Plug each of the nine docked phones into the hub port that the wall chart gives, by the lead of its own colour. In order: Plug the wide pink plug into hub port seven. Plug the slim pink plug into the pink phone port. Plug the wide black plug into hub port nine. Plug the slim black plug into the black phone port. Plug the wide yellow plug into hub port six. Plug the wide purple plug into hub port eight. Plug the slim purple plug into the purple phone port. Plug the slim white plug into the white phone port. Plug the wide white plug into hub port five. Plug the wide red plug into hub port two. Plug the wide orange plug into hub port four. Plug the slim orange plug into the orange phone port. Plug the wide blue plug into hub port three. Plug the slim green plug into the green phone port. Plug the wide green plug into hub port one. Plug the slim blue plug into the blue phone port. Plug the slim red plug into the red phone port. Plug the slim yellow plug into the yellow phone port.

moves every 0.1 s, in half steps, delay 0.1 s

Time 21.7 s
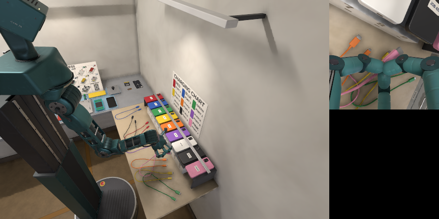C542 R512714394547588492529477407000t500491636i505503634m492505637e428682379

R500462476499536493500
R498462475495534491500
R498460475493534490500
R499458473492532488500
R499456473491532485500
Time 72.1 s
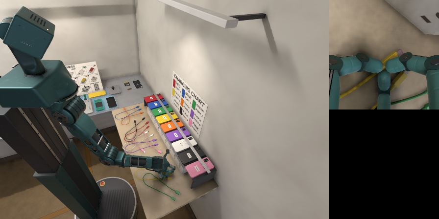C542 R518750379545589498541478412005t500489636i508505635m490506635e434693374

Rt500505498i495497497m506496497
Rt500504498i497498499m506496496
Ri496498498
Rt500505497m507496495
Rt500504498i497499499m506497497
Rm506497496
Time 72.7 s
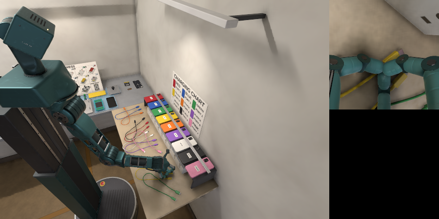C542 R518750379545589498541477412001t500490636i506503633m491505636e434693374

R500498500499498497500t500507495i493496495m510494492
R500496500499494493500t500510493i489494492m514492489
R498496499500492491500
R498496499501492494500i489494491m514492488
R498496499502492492500t500511492
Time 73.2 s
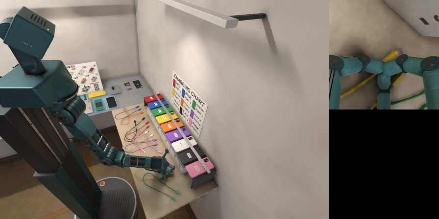C542 R518749379549587500543475413001t500490636i505503634m491505636e432694374

R499494502501488489500m515492488
R497492503500484485500
R496486505502480481500
R494480508504476478500
R494474513504474478500
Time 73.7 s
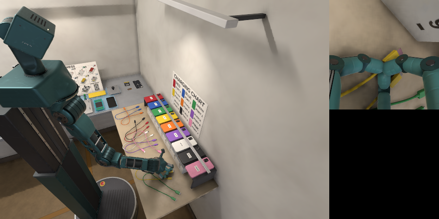C542 R517747380558581508551471419000t500490636i505503634m491505637e428695374

R492472516506472478500
R493468519506472477500
R493464521508474477500
R492460523510474478500
R492462523511474476500
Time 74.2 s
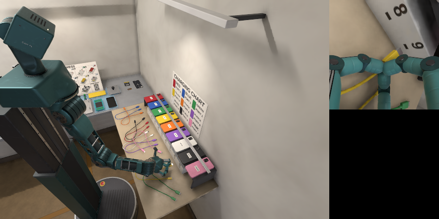C542 R516737386571564530563461433000t500490636i505503634m491505637e422696374

R493466521513474477500
R493468519514476478500
R494470517515478476500
R493472519517478477500
R493468521519480478500
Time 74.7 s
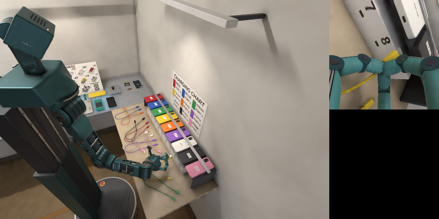C542 R514728391573545551568455442000t500490636i505503634m491505637e421696373

R491458524520482476500
R487448529522484475500
R484430530522490477500
R480414528521494479500
R480404519518496480500t500512492i488493490m516491487
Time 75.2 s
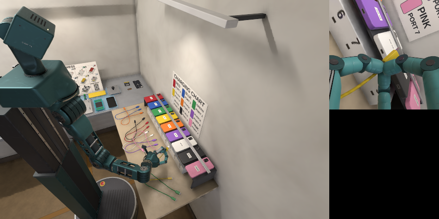C542 R511714399571518568566451444000t500490636i505503634m491505637e420697373

R479402508517498482500t500513490i486492487m517490484
R480402495519500482500t500515488i484491485m519489482
R479404488522500481500i483490484m520488481
R479404484520500481500
R480402482518500480500t500516488
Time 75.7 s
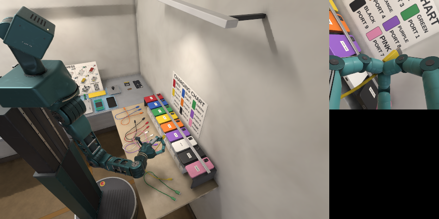C542 R504684400571491570558450435000t500491636i505503635m491505637e415697374

R484398482514500484500
R488398483510500492500
R491396487
R495396487
R496396485
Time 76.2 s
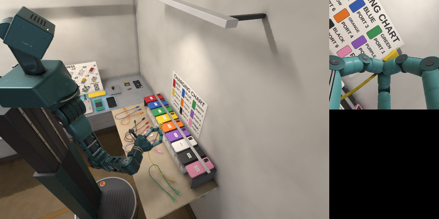C542 R501659396570479568553451431000t500491637i505503635m491505637e420696371

R494398484
R489398482t500513490i486492488m517490485
R485398480500500500500t500512491i488493489m516491486
R484402477496500505500t500513490i486492487m518490484
R484406477491500509500t500515488i484491485m519489482
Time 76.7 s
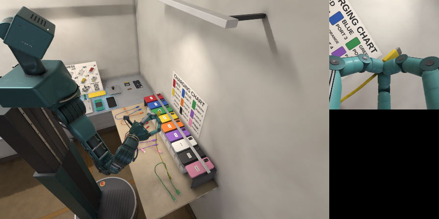C542 R498631391570479568553451431000t500491637i505503635m491505637e437690358

R486408478484502515500t500514489i485491486m518489483
R486416478480504519500t500512491i488493489m516491486
R485428480482508520500
R486440483485510519500
R487454485487508514500
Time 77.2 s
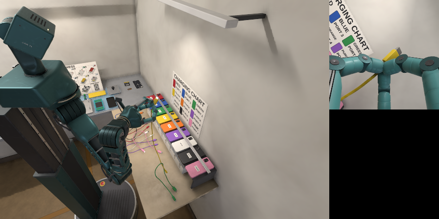C542 R494608385574500567558450436000t500491637i505503635m491505637e459665337

R487466485492506507500
R491480487498504504500
R492488490
R494492493
R495494496
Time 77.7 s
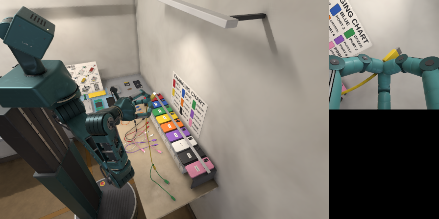C542 R491600381577510563559450436000t500491637i505503635m491505637e463651328

hold
hold
hold
hold
hold
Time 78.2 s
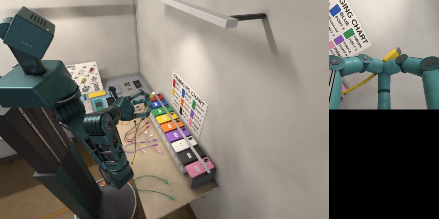C542 R490599381577510563559450436000t500491637i505503635m491505637e463650327

hold
R491500529501494498500
R480502557502488496500
R481504560503480497500
R484504550504472495500
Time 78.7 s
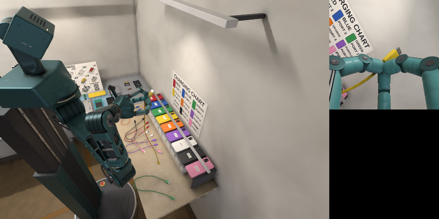C542 R488600388573508568562450439000t500491637i505503635m491505637e466652332

R485502548504468495500
R482502553503464497500
R481502562503462499500
R478504571500464500500
R476504581500464500500
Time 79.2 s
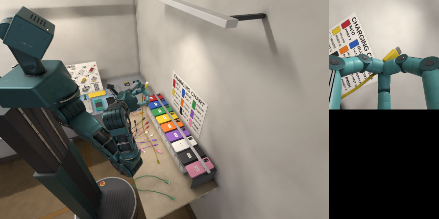C542 R483600402551504586575450457000t500491637i505503635m491505637e471655343

R473504587503464499500
R471506588507466499500
R470508590510470498500
R468508593512474497500
R467508595515478496500t500513490i487492488m517490485
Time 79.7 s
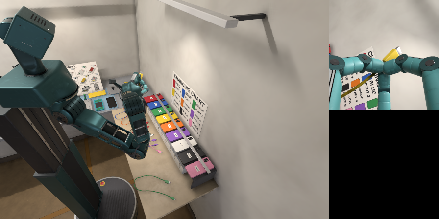C542 R475602426521499598585450481000t500491637i505503635m491505637e476659366

R468506598512486499500t500514489i485491486m518489483
R468504600504492500500t500515488i483490484m520488481
R466504599t500516487i483490483m521488480
R464506598500500500500
R465506596
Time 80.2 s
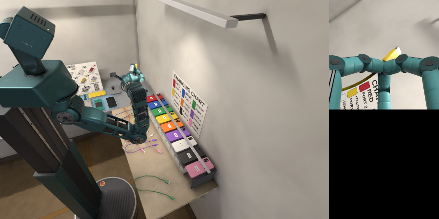C542 R466603453509491599586450488000t500491637i505503635m492505638e472665392

R466508594
R469510591500502500500
R473510589500504500500
R472508584500510500500
R473508578500520500500
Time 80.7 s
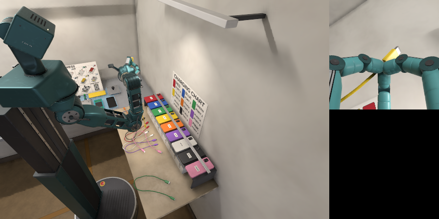C542 R457606479510491599586450487000t500491637i505503635m492505638e460667415

R475506574500528500500
R475506570497534501500
R476504566497538501500
R479504561497538501500
R481504555494538504500
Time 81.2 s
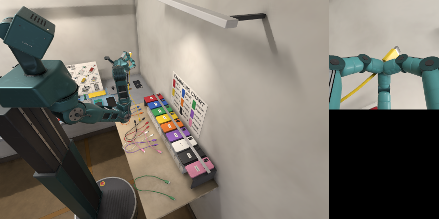C542 R451607499534492594580450467000t500491637i505503635m492505638e441669432

R483504552493538506500
R484504550493538506500
R485502548490538507500
R486502551489536510500
R485502552489536510500
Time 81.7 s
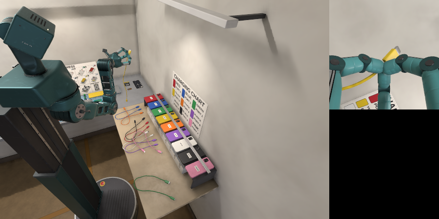C542 R446609513563500577567450445000t500491637i505503635m492505637e419665445

R485504552491536511500
R485506552492536512500
R485506552493534510500
R485508552494534508500
R487510547497532505500
